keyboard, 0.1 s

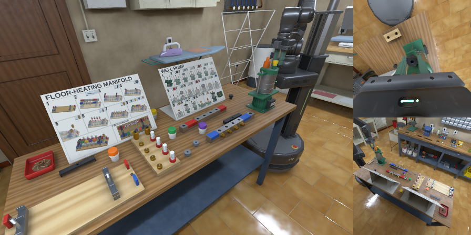R 560 256 972, 0 100 0, 29 0 -96, 28. Base. Camera 1297, -2 52 85, 100 4 0

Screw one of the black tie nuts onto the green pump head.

> e12 x28
